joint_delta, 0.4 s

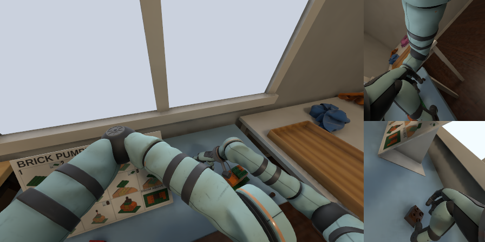R joints 43 42 -36 106 82 -77 11, 495 -107 32, 1 0 -100, 48 88 1, 27, tips 13 12 91, 13 67 91, 5 36 62. L joints 98 8 -72 117 80 -89 84, 248 -195 178, 0 0 -100, -30 96 0, 36, tips 13 -6 95, 13 -73 96, 5 -36 62. Torso joints 181. Base. Head -1 28. Camera 194 -3 567, 77 -1 -64, -1 -100 0

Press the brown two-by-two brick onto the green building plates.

R481477497474476514472492t500504500i500492500m500500500 L501500500500501500501501t500500500i500500500m500499500 B500500500
